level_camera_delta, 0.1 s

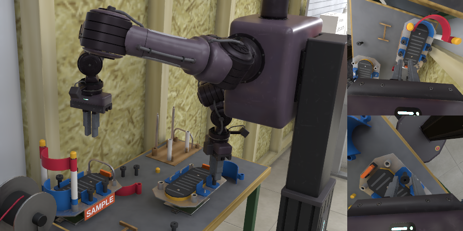R 173 654 1261, 0 100 0, 33 0 -94, 32. L -213 482 1152, 0 100 0, -92 0 39, 13. Base. Camera 760, 2 34 94, 100 -5 0

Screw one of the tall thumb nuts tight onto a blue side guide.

R500500500500498500502 L500500500 B500500500
